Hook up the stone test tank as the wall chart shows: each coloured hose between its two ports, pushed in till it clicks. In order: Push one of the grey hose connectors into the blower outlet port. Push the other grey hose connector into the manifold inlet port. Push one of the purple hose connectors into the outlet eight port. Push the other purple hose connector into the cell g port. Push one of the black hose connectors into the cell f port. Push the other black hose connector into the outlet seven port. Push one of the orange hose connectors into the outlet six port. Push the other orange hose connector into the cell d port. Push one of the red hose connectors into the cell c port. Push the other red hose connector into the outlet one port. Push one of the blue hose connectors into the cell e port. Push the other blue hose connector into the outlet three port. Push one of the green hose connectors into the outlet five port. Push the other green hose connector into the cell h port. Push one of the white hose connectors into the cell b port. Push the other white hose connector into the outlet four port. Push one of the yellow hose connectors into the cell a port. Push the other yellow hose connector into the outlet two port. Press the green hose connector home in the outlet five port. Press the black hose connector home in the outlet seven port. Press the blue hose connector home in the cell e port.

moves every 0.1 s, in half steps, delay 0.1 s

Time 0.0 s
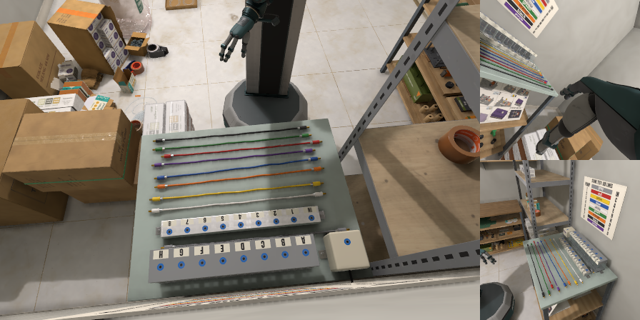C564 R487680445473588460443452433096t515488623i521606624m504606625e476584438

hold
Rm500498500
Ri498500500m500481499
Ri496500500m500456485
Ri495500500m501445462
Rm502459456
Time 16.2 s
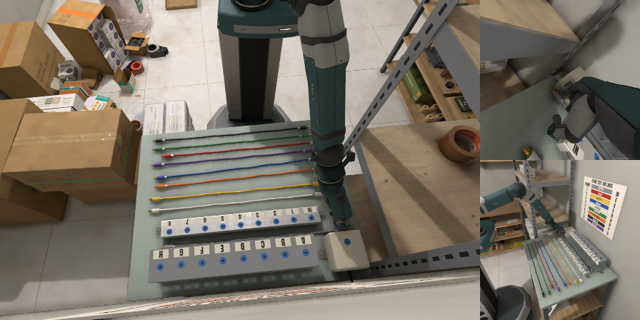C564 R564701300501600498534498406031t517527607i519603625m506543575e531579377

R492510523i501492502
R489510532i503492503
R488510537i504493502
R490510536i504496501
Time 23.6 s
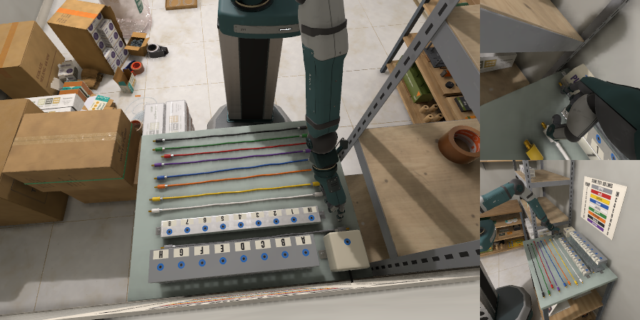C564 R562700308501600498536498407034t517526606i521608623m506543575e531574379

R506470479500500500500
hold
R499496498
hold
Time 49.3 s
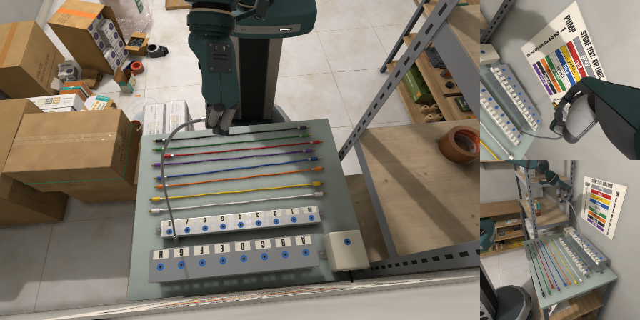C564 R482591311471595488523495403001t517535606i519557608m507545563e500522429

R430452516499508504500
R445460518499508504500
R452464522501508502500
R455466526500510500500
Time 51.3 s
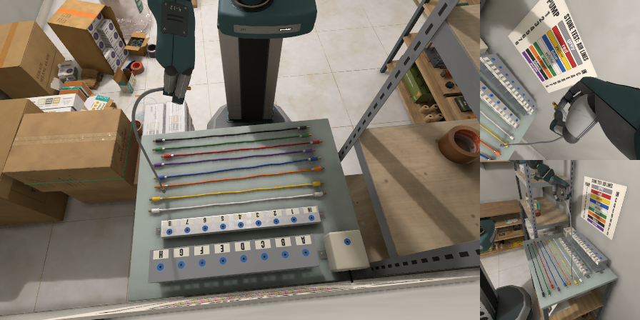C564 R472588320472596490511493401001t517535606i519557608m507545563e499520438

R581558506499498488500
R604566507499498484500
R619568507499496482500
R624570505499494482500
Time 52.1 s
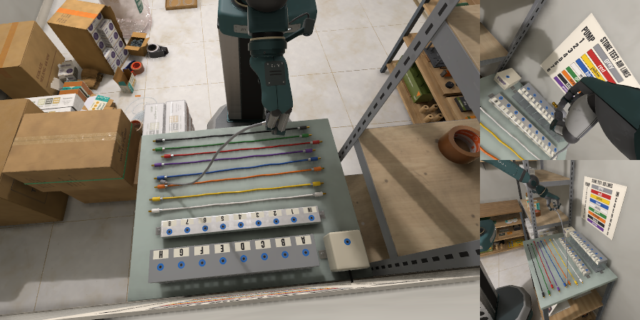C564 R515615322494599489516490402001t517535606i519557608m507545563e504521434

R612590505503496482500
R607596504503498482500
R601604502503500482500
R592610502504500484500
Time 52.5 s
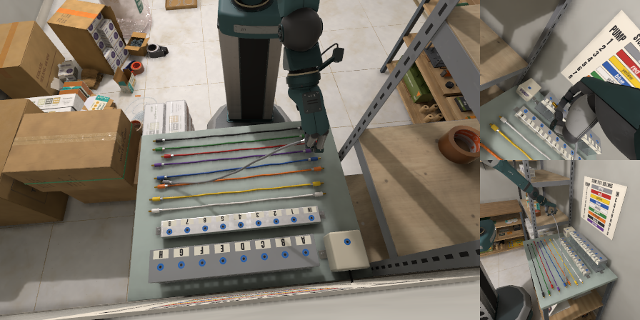C564 R537634323506599491517490402001t517535606i519557608m507545563e510525421

R582616501504502484500
R575620501504504484500
R569624501506506484500
R565624500506508484500
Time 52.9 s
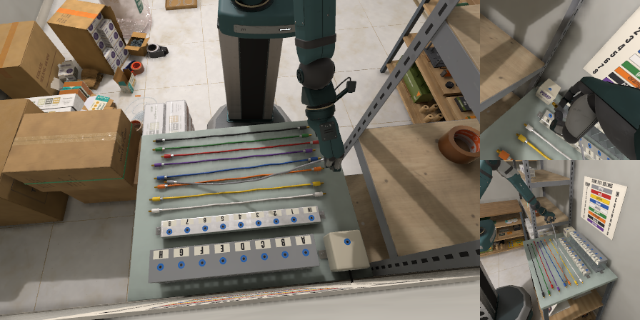C564 R554659323517598495514492401001t517535606i519557608m507545563e519536404

R554616499504508484500
R544602500504508486500t502511495i502489493
R532582501
R521564500
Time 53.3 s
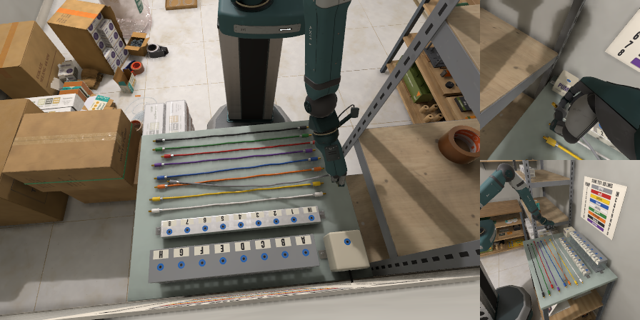C564 R565682323527596498508496400001t517535606i518557607m507545563e529553390

R517556501499498498500
R515556500
R513558500498498501500
R511556501498498501500
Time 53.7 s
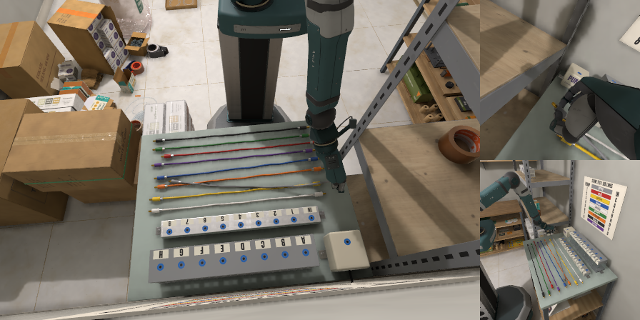C564 R569696323528596498509495401001t518535606i519557607m507545563e534567384

R511556501500498500500
R509552502500498500500
R504534501
hold
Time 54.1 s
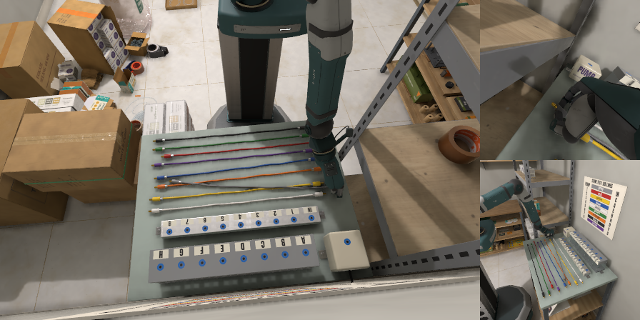C564 R571706324527596498511495401001t518535606i519557607m507545563e536575381

hold
hold
hold
Rt501507497i501493496
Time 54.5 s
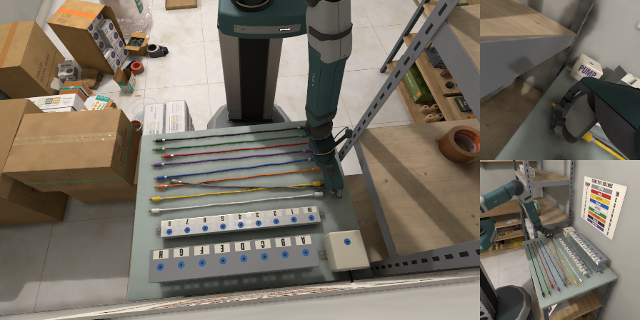C564 R571707323527596498511495401001t518535606i519557607m507545563e537576381

Rt500501500i500499500
R502498499t500498500i500502500
Rt500496500i500503500
Rt500493500i499508499m500500502
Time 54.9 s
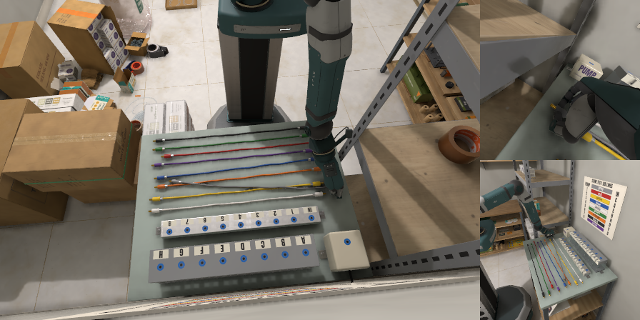C564 R571706323528596498511495401005t518532606i518559608m507545563e537576381

Rt499490500i498511499m500499506
Rt499494500i499508500
Rm500500506
Rm500500506
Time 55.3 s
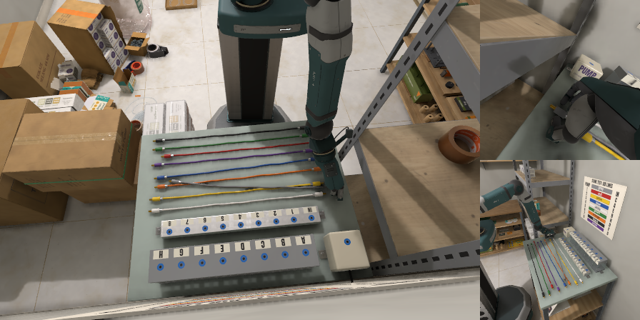C564 R571706323528596498511495401017t517524606i517569607m507544568e537576381

hold
R498490501
R498472501m500500501
R501454502
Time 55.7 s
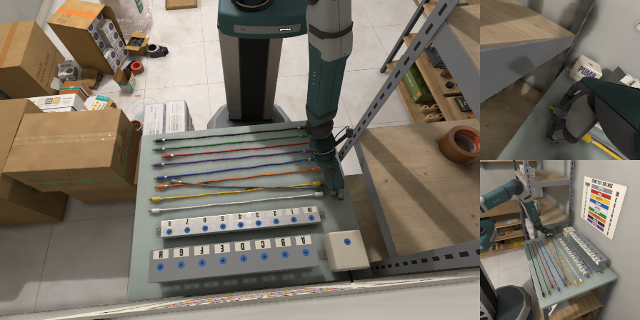C564 R571705323528596498511495401017t517524606i517569607m507544573e537575381

R500442500
R500448500
R500470500
hold
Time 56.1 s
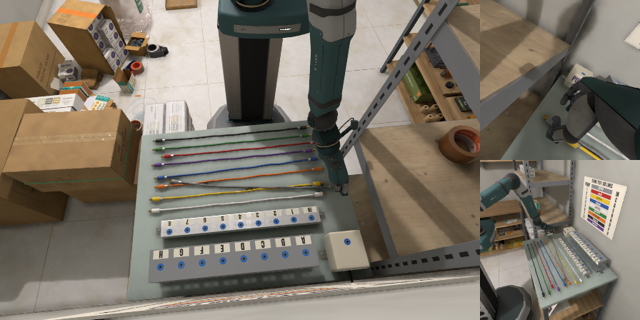C564 R571694324528596498511495401017t517524606i517569607m507544574e535566384

hold
hold
hold
R481514499499492511500t501505500i501495500
R466524497498484521500
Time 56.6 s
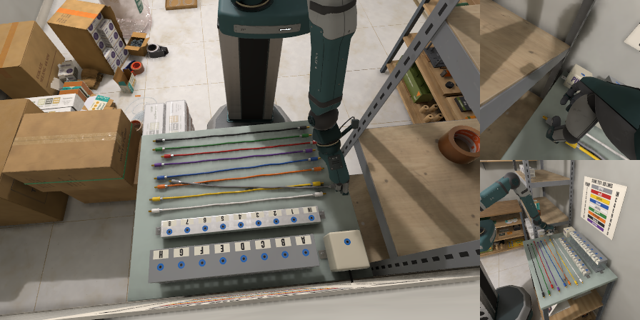C564 R571694324528596498511495401017t517524606i517569607m507544574e535565385

R472518498499488517500
R489506499500496506500t500502500i500498500
R498500501t500502500
Rt500499500i500498500
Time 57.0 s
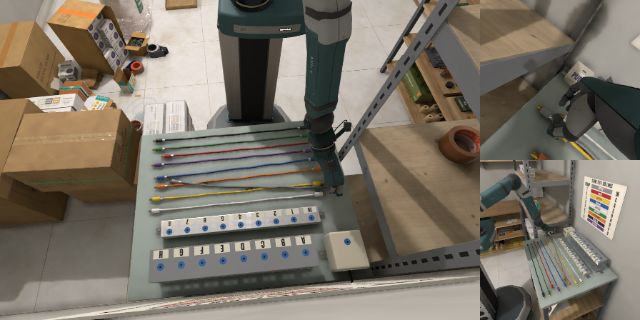C564 R566698323518598499519496402010t518529606i518564607m507544574e533567383

Rt500504498i501494498m500500498
Rt500501500i500499500m500500501
Ri499502501
Rt500499501
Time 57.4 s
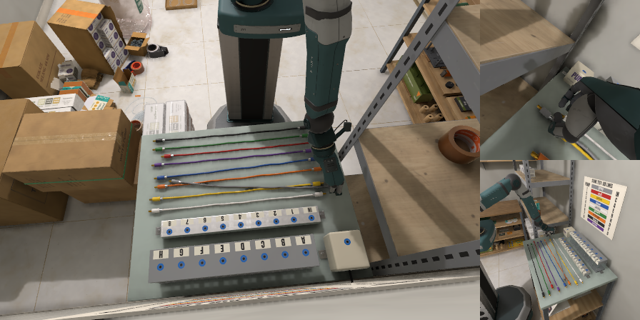C564 R566698323518598499519496402005t518532605i519560606m507544573e533567383

R500502500
R500516500501498502500
R500530500499496502500
R498534501
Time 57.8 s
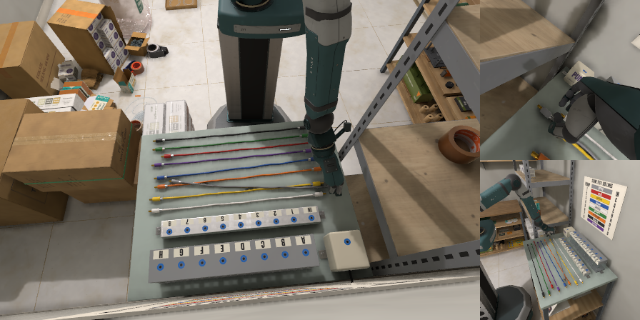C564 R566699323517598500519496402008t518531606i518564608m507544575e533568383

R498530501
R499528502
R500524500
R500514500
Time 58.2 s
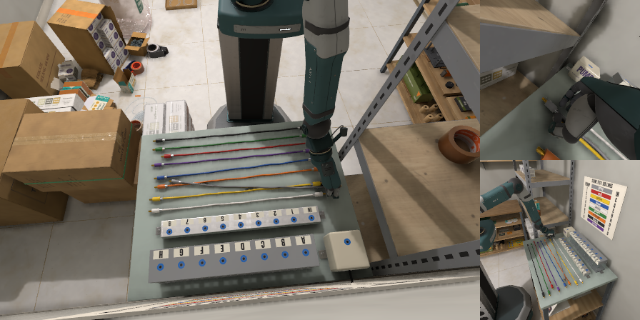C564 R565706324517599499521496402008t518531606i518564608m507544575e534573381

R500504500
hold
hold
Rt500505500i501495500
hold
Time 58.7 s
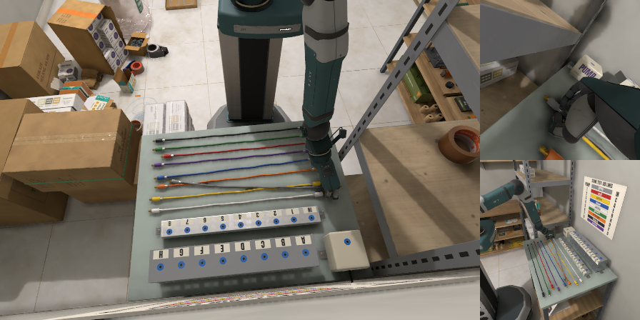C564 R566707323517599499521496402008t517531606i518564608m507544575e535575380

Ri501495500
Ri500495500
Ri500495500
Rt500499500i500498499
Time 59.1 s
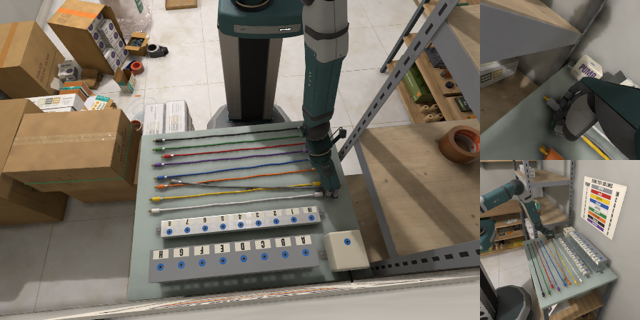C564 R566707324517599499521496402000t518535606i518557608m507544575e535575380

Rt500504497i501494496m500500497
Rt501508496i502491495
Rt501509496m500500497
Rt501507497i501493497m500500497
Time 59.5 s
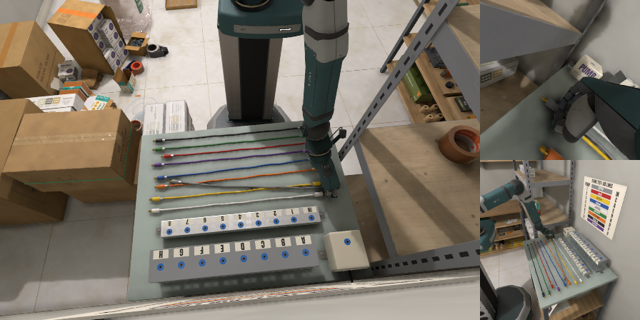C564 R566707324517599499521496402000t518536605i519554607m507544572e535575380

Rt500505498i500495498m500500497
Rm500500497
Rm500500497
R500490500i501494497m500500497
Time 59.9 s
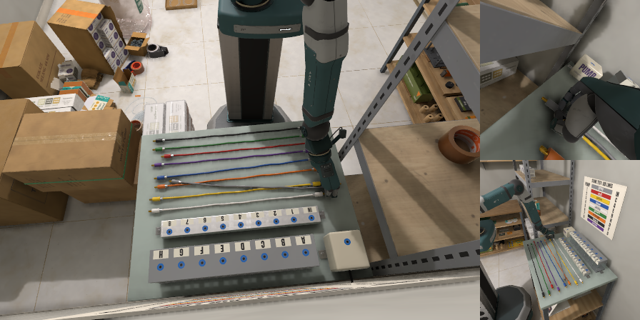C564 R566707324517599499521496402000t518536606i519554608m507544569e535575380

R500472500
R500458500501498502500m500500497
R498454499499498502500
R498458499492488507500
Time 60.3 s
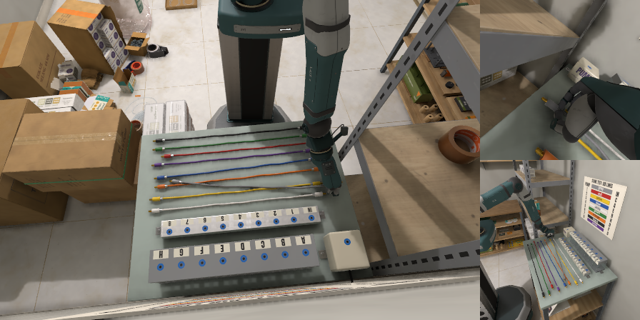C564 R566702324516599499521496402000t518536606i519554608m507544566e534571382

R498464499480474516500t500506497m500501498
R498466501471464523500
R498466501468460526500
R496466499467462528500
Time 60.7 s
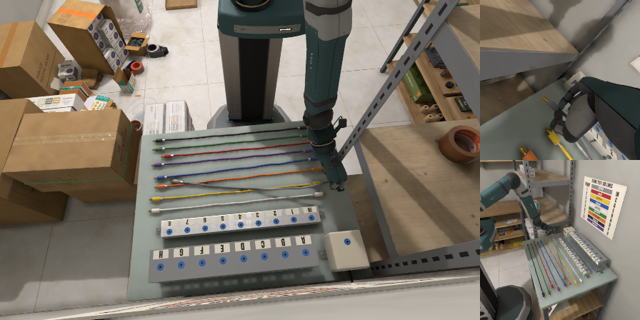C564 R565694323507599488538487408000t518536606i519554608m507545563e533564385

R496464499467464528500
R494466500465464531500
R494468500463466532500
R492472500463468532500
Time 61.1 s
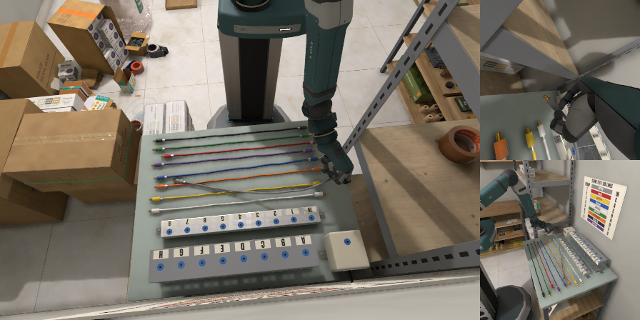C564 R563686322492593464565477428000t518536606i519554608m507545563e533560387

R489474499463470532500
R485474498464472533500
R480474497463476536500
R474476497463478536500
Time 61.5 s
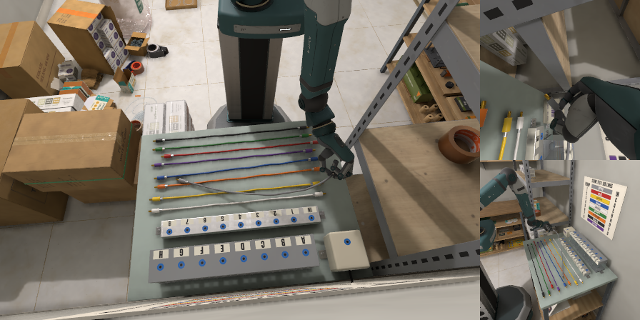C564 R560679321481573435586480453000t518536606i519554608m507545563e533559388

R472482496461480538500
R473488487461482538500
R481490476461484538500
R492494459467490530500
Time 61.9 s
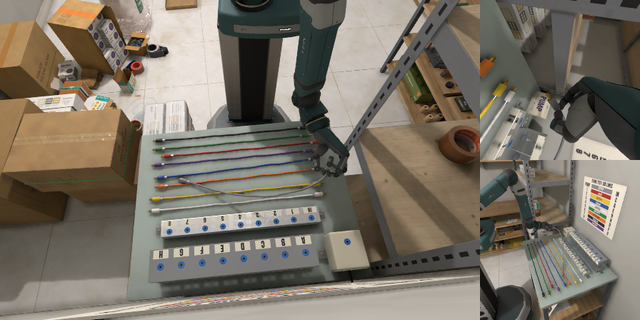C564 R555675319476550417595493468000t518536606i519554608m507545563e532561387

R505496438480496516500
R514498427491500505500
R522498427496502499500
R527500428t501508497i502492496
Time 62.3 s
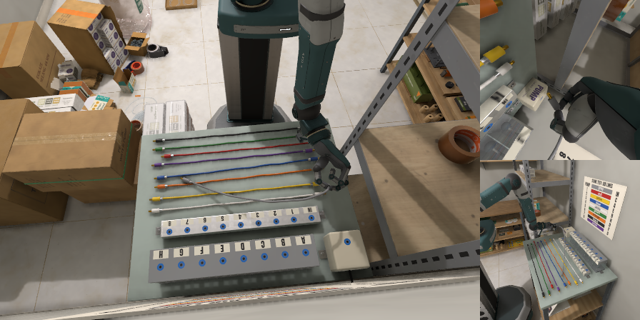C564 R555673306474531409596502473000t518536606i519554608m507545563e532567383

R529502427498500499500t501509496i502491495
R529502429498500499500t501510495i502490494
R527502434t501512494i501488493
R525502436499500498500t501513493i502487492
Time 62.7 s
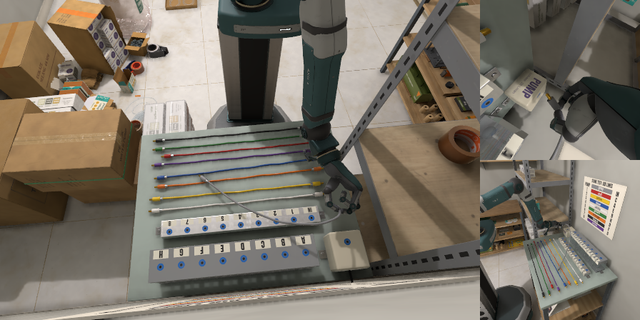C564 R561673290473529408596501472000t518537606i520554608m507545563e533573380

R523502437
R521506442
R520510453
R516510468502500499500
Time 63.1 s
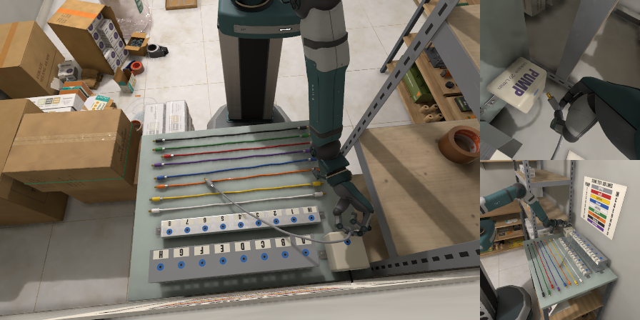C564 R565674277473529408596500472000t518537606i519553608m507545562e533581377

hold
Rt501511494i502489493
Rt501508496i502493496
Rt500506497i501494497
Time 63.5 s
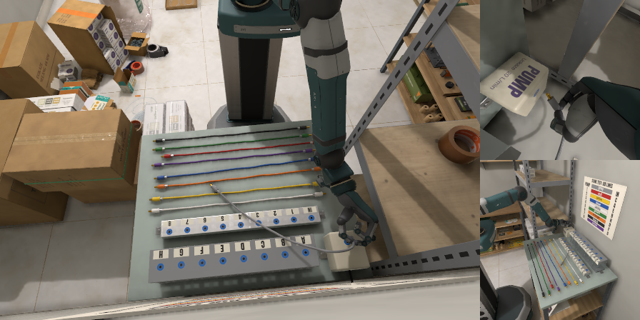C564 R567675273473530409596500471000t518537606i519553608m507545562e533585377

Rt500506497
R500500500
hold
hold
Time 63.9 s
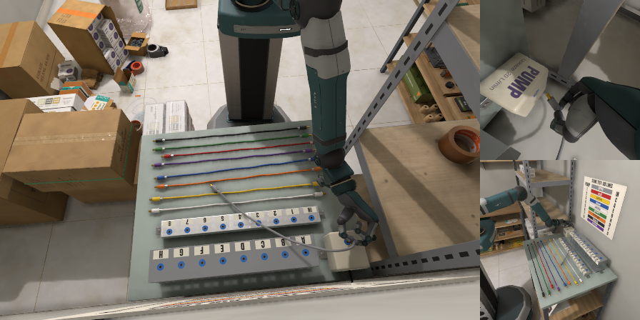C564 R567675273473530409596500472000t518536606i519554608m507545562e534585377

R499504498488498503500
R499510496479498506500
R499514496475498507500t501507497
R498510499475498507500
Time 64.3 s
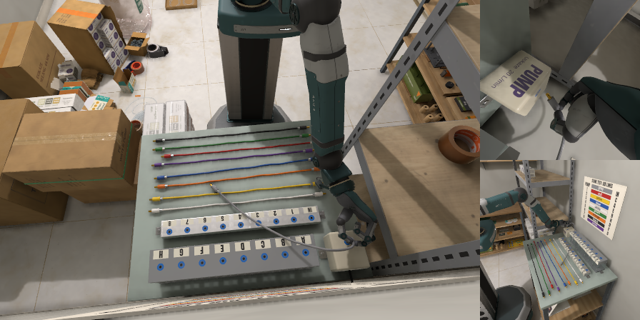C564 R567676272473522406596500472000t518536606i519554608m507545562e534588376

R498506501
R501502502494500502500
Rt501508496i502492495
R500500500
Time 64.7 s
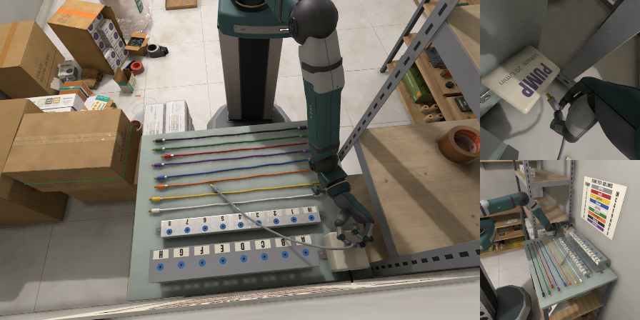C564 R566677272473511404596500473000t518536606i519554608m507545562e534594375

hold
hold
hold
hold
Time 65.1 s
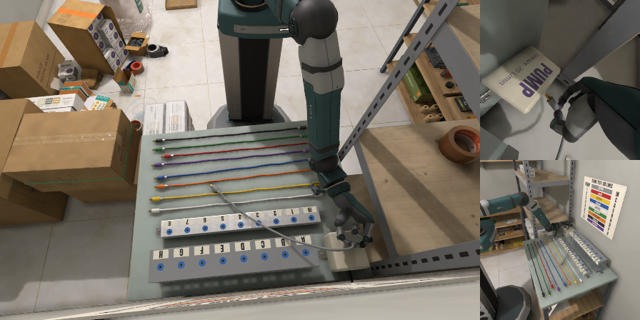C564 R566677272473511404596500473000t518536606i521554608m507545562e534594375

hold
R502498499
hold
hold
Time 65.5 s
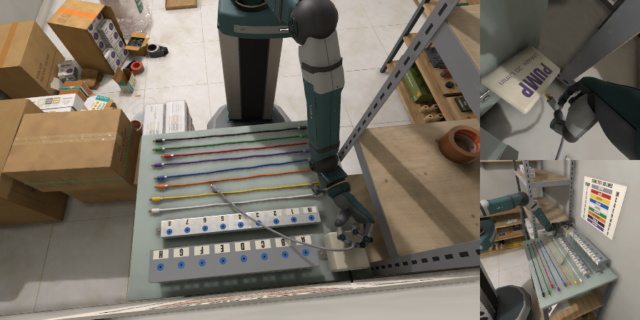C564 R567677272474511404596500473000t518536606i521554608m507545562e534594375

hold
R501506498
R501512498
R502514499500500500500
R501510502
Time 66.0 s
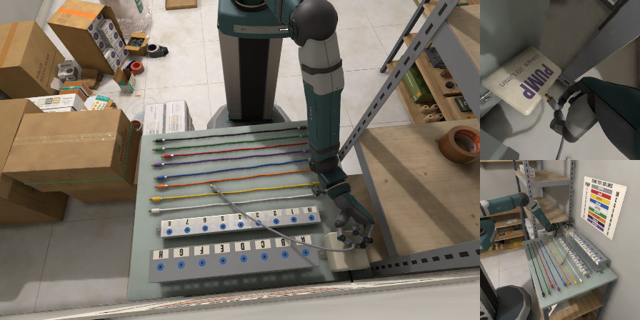C564 R567678271474511404596500473000t518536606i521554608m507545562e534595375

hold
Rt501509495i500491494
Rt501511495i500490494
Rt501512494i500489493
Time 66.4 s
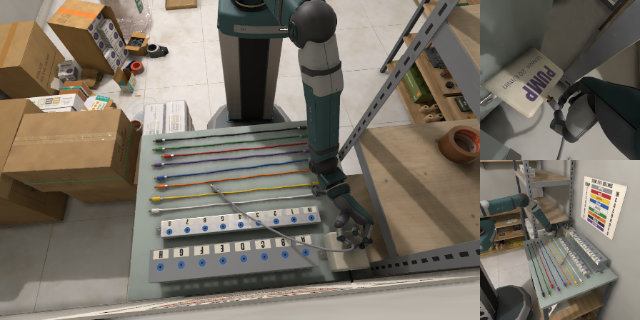C564 R567679271474510404596500473000t518536606i521554608m507545562e534596375

Rt501513493i500488492
R501504502t502513493i502487492
hold
hold
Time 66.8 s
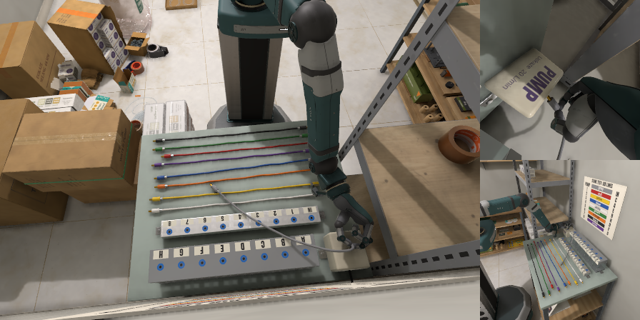C564 R567679271474511404596500474000t517537606i519554608m507545562e534596375

hold
R501502504504500499500
R500502508506500498500
R500502508508500498500
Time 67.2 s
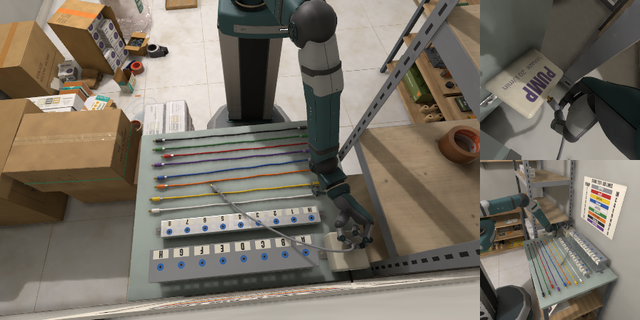C564 R567679271474511404596500474000t517537606i519553608m507545562e534596375

R500502508508500498500
R502504508508500498500
R502504508508500500500
R500504508508500500500
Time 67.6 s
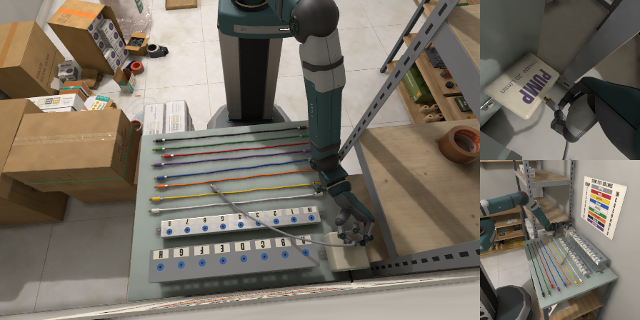C564 R568679273474517405596500474000t517537606i519553608m507545562e535592375

R500504508508500498500
R500504506510500497500
R500504506508500498500
R499508504506500498500
